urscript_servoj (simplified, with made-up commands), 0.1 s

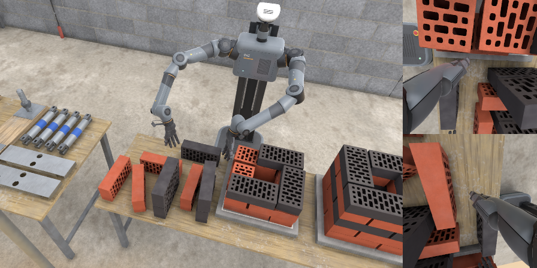R joints 54 70 -86 58 -43 52 -67, 631 -369 185, 56 68 -47, -44 -23 -87, 28, tips 58 103 74, 33 143 96, 6 153 101, -22 144 97. L joints 79 24 -95 64 -95 39 11, 626 -111 193, 61 -66 -44, 27 -35 90, 28, tips 58 -103 74, 33 -143 97, 6 -153 101, -22 -144 97. Torso joints 637. Base. Camera 1698 -11 1455, -68 -13 -72, -24 97 5
right: servoj([0.9368, 1.2267, -1.5004, 1.0125, -0.7584, 0.9145, -1.1678])
right: rq_move(180)
right: set_thumb([0.058, 0.103, 0.074])
right: set_index([0.033, 0.143, 0.096])
right: set_middle([0.006, 0.153, 0.101])
right: set_ring([-0.022, 0.144, 0.097])
left: servoj([1.3795, 0.4132, -1.6615, 1.1093, -1.6563, 0.6757, 0.1905])
left: rq_move(180)
left: set_thumb([0.058, -0.103, 0.074])
left: set_index([0.033, -0.143, 0.097])
left: set_middle([0.006, -0.153, 0.101])
left: set_ring([-0.022, -0.144, 0.097])
set_torso([0.637])
set_base([0.000, 0.000, 0.0000])

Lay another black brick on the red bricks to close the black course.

right: servoj([0.9109, 1.1769, -1.4968, 0.9613, -0.7438, 0.9036, -1.1885])
right: rq_move(179)
left: servoj([1.3373, 0.3826, -1.6577, 1.0554, -1.6464, 0.6458, 0.1564])
left: rq_move(179)
left: set_index([0.033, -0.142, 0.097])
set_base([0.000, 0.000, -0.0001])
